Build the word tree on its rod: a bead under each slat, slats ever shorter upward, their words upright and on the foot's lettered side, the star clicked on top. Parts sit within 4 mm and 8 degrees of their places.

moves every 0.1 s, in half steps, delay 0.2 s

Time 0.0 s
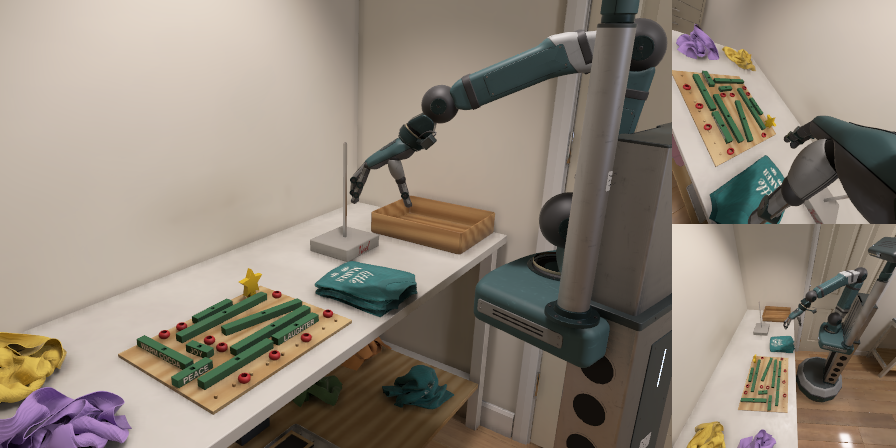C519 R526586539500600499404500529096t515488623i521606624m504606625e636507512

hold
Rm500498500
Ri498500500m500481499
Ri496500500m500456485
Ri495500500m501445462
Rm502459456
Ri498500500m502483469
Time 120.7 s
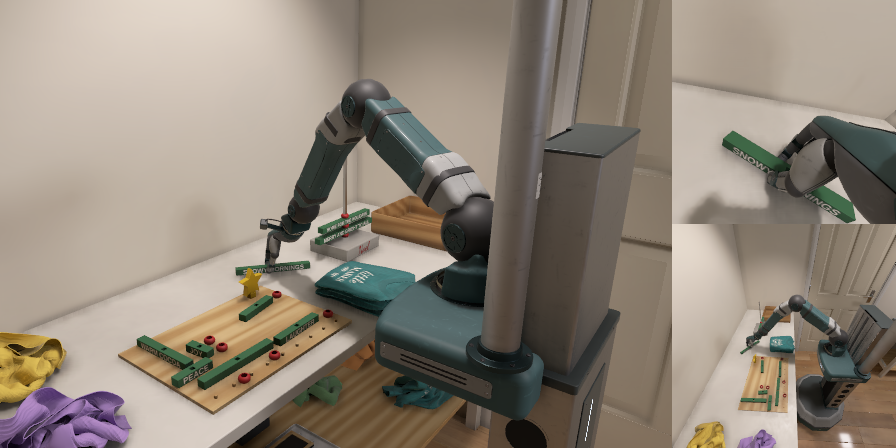C519 R456651595472596492472500596007t516532624i516562626m507545562e517534527

R496498499511470479500
R496498497511468479500
R494498497513468480500
R494500497513468481500
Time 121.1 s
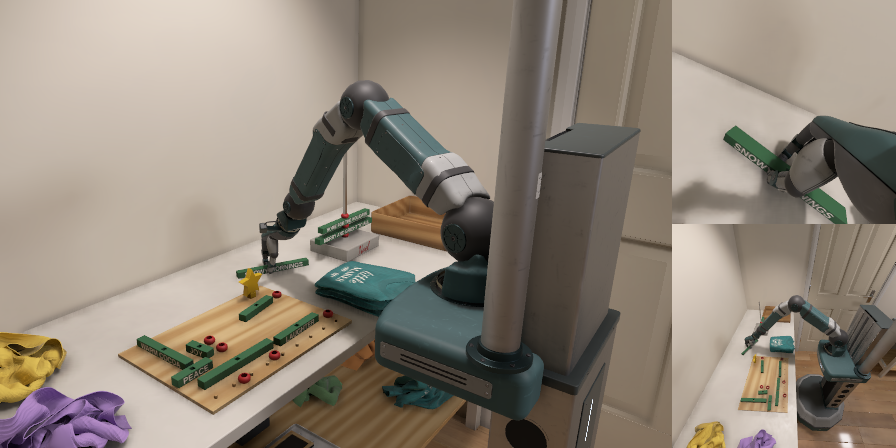C519 R456651595488599494453499588007t516532624i516562626m507545562e516535527

R496500497515468482500
R496500497515468482500
R497500496516468484500
R499500496518468484500
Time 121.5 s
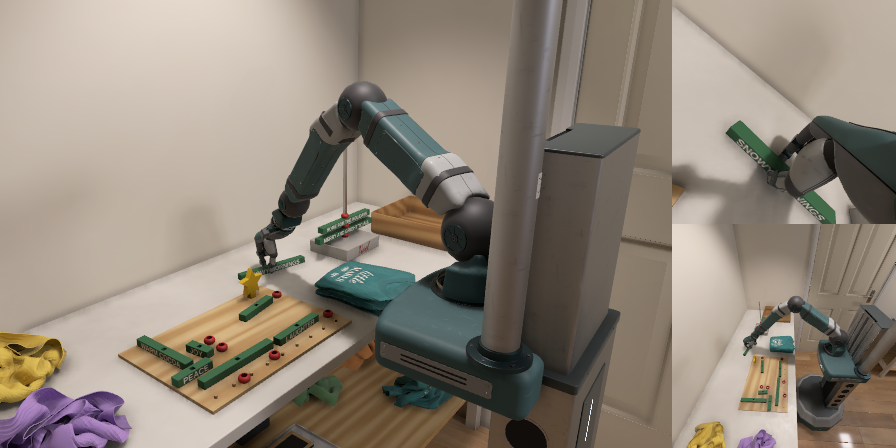C519 R456651595504600504432500573007t516532624i516562626m507545562e515535526

R499500496520468487500
R499500496520470487500
R499502494520470487500
R499502494522470487500
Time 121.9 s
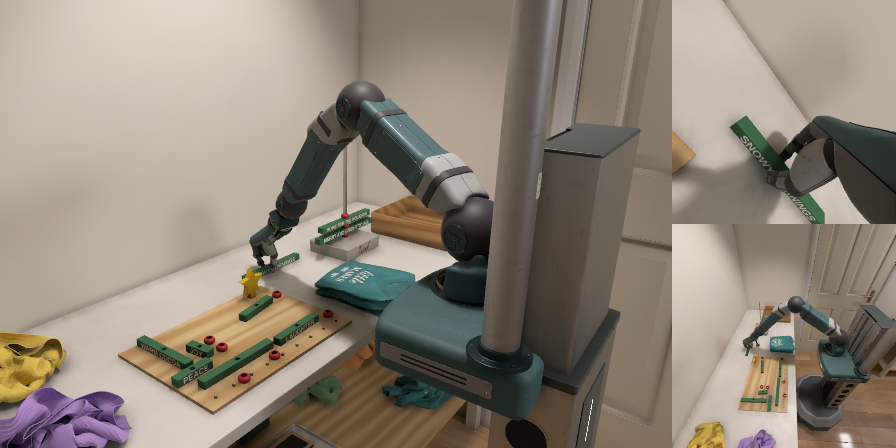C519 R456650595511598517418500557007t516532624i516562626m507545562e514535526

R501500496524470489500
R501502494526472489500
R501502494527472492500
R501504494529474492500
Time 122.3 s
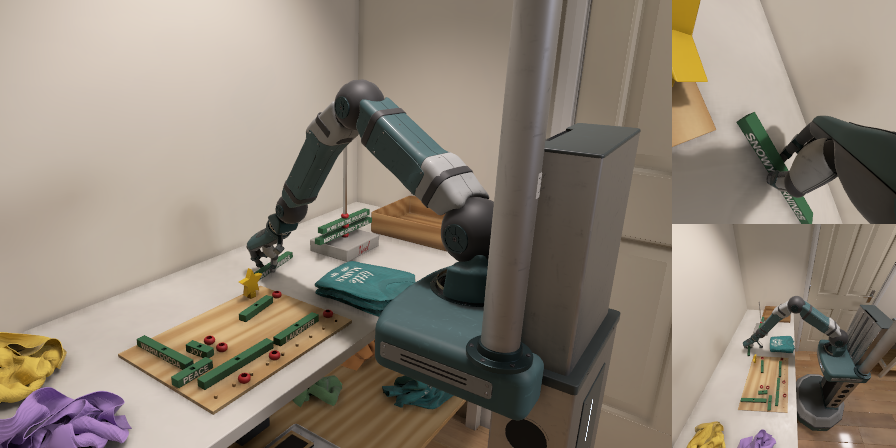C519 R455651595515592535408500538007t516532624i516562626m507545562e514534524

R503504496529476494500
R503504496525480495500
R503502496517488496500
R500500498506496499500
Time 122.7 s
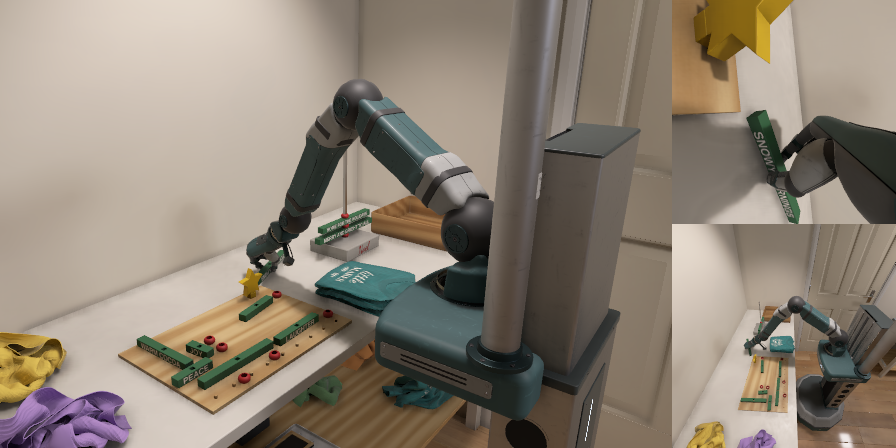C519 R455651594511582556402500520007t516532624i516562626m507545562e513534524

hold
hold
hold
hold
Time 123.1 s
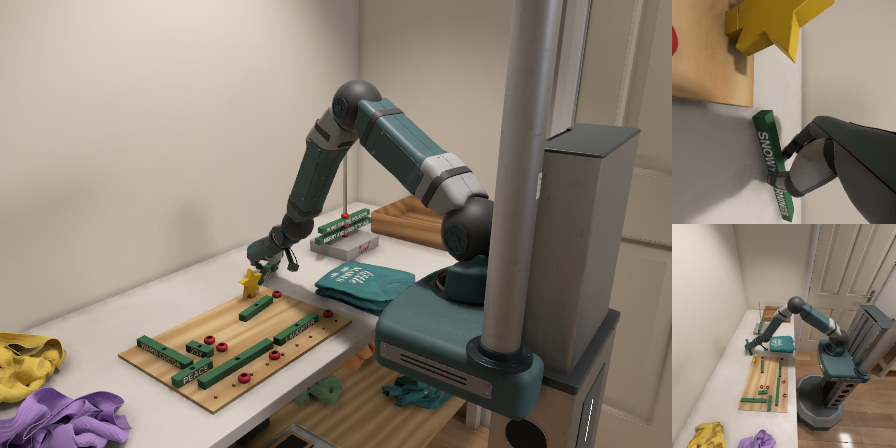C519 R455651594509578562401500515007t516532624i516562626m507545562e513534524

hold
R500488500
R502472502
R504458503
R509448507498502500500
R520436519496508499500
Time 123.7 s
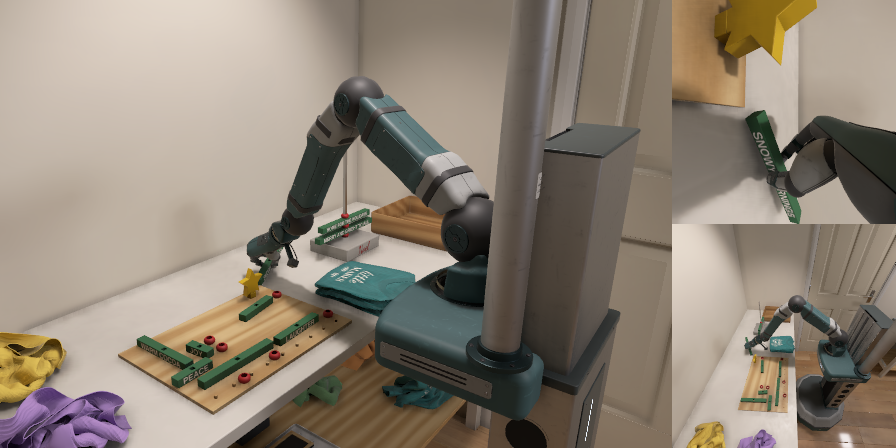C519 R456646594509578562401500515007t516532624i516562626m507545562e514531522

R528424530494512501500
R537416539494514501500
R541412544494514501500t500510497i501488496
R544410548496514499500
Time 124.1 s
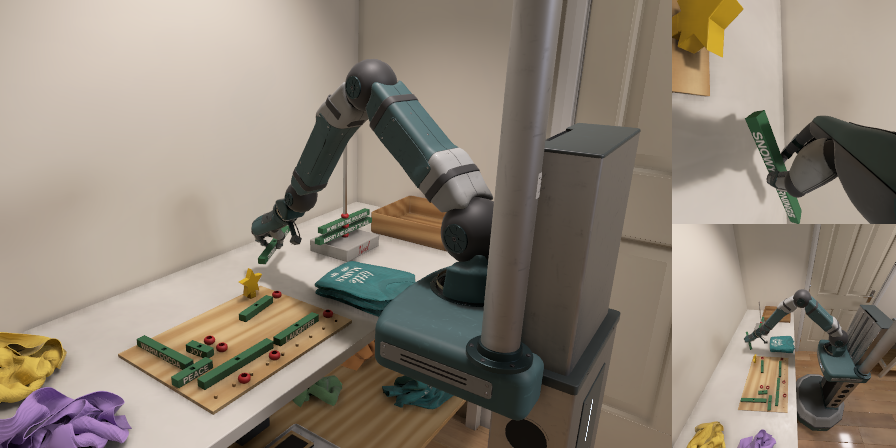C519 R460633598512580559402500521007t516532624i516562626m507545562e519524520

R544410548496514499500
R542410548496514501500
R542410548496514501500
R542410548496512499500
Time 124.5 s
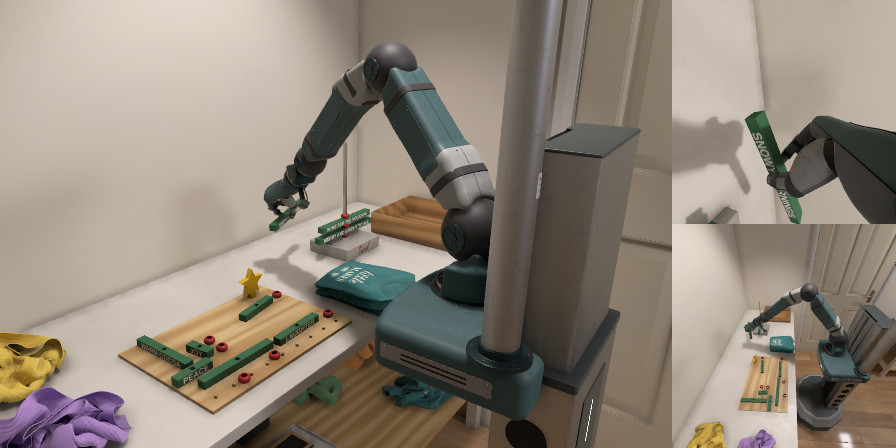C519 R470612609518582554405500531007t516531624i515561625m507545562e529515516

R544410548498512500500
R544410548500512500500
R546410547500512500500
R549412545500512500500
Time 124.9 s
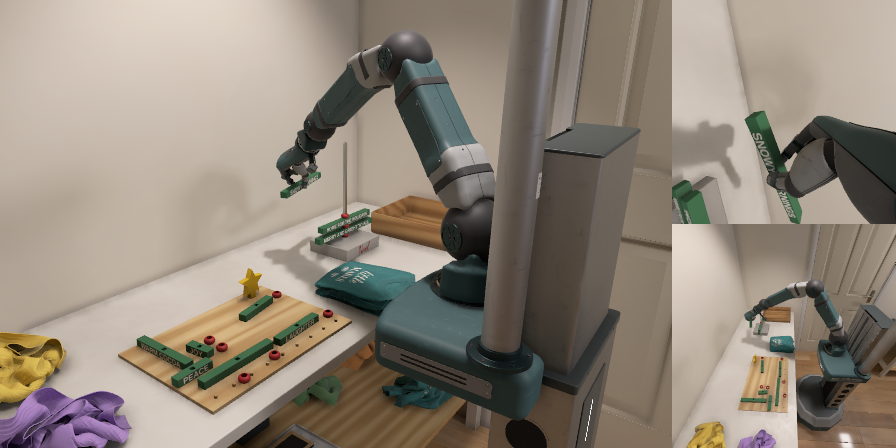C519 R478594618522583551408500540007t516531624i515561625m507545562e535511514

R552414545500512500500
R561420544500512500500
R567428541500514500500
R572444534498516502500
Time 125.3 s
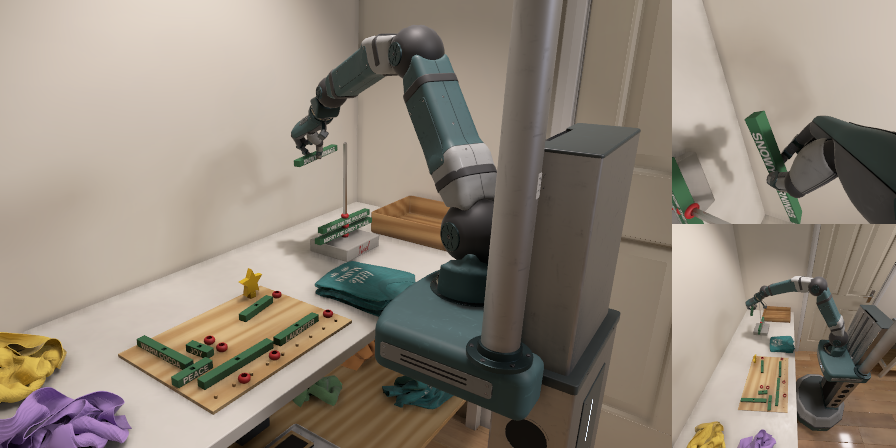C519 R489576627526584548412500547007t516531624i515561625m507545562e540509514

R571462526498516502500
R556482518498512502500
R539494511498508500500
R522498505
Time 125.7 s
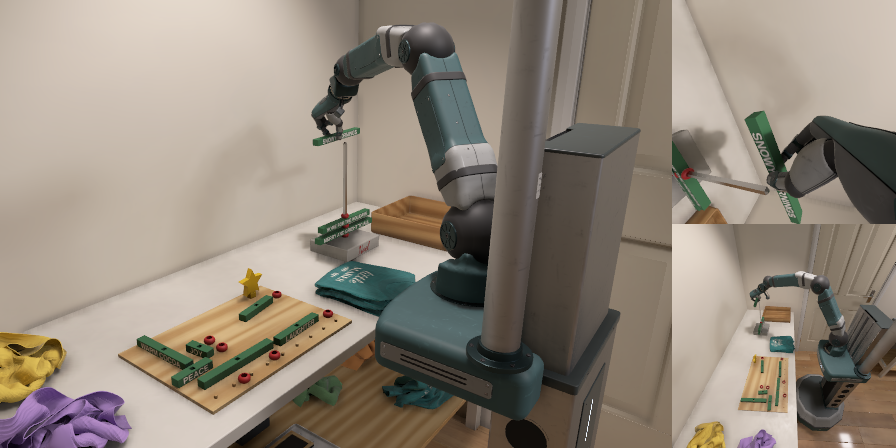C519 R502567632529585544417500555007t516531624i515561625m507545562e543508514

R510500501500502500500
hold
hold
hold
